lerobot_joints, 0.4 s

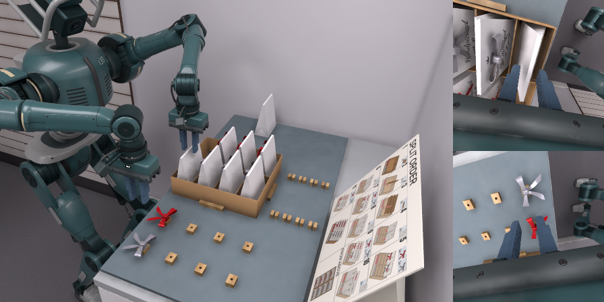R joints 118 38 -119 82 -67 83 -61, 528 -243 188, 0 0 -100, -99 -13 1, 24. L joints 116 13 -116 84 -61 75 -21, 483 35 163, -1 0 -100, -99 -13 1, 26. Torso joints 338. Base. Camera 1053 -726 778, -42 72 -55, 86 51 1
{"right_j1.pos": 118.2, "right_j2.pos": 38.1, "right_j3.pos": -119.1, "right_j4.pos": 82.0, "right_j5.pos": -66.7, "right_j6.pos": 83.4, "right_j7.pos": -60.8, "right_grip.pos": 22, "left_j1.pos": 116.3, "left_j2.pos": 13.0, "left_j3.pos": -116.4, "left_j4.pos": 84.2, "left_j5.pos": -61.2, "left_j6.pos": 75.0, "left_j7.pos": -21.3, "left_grip.pos": 24, "t1.pos": 337.9, "forward.pos": 0.0, "left.pos": 0.0, "turn_left.pos": 0.0}

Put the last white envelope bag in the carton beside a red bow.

{"right_j1.pos": 118.2, "right_j2.pos": 38.1, "right_j3.pos": -119.1, "right_j4.pos": 82.1, "right_j5.pos": -66.7, "right_j6.pos": 83.4, "right_j7.pos": -60.8, "right_grip.pos": 22, "left_j1.pos": 119.6, "left_j2.pos": 22.9, "left_j3.pos": -116.0, "left_j4.pos": 87.8, "left_j5.pos": -61.6, "left_j6.pos": 78.6, "left_j7.pos": -26.6, "left_grip.pos": 28, "t1.pos": 337.8, "forward.pos": 0.0, "left.pos": 0.0, "turn_left.pos": 0.0}
